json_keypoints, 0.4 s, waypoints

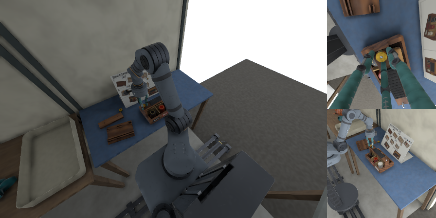R 526 -60 159, 0 0 -100, 93 37 0, 40. Base. Camera 1 125 807, 50 -36 -79, -58 -81 0
{"arm": {"points": [525.3, -60.2, 278.8, 497.8, -71.2, 158.7, 553.3, -49.0, 158.9]}, "base": [0.0, 0.0, 0.000]}

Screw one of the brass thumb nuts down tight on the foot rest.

{"arm": {"points": [525.8, -60.3, 278.8, 515.8, -87.9, 158.7, 536.2, -31.7, 159.0]}, "base": [0.0, -0.1, 0.000]}
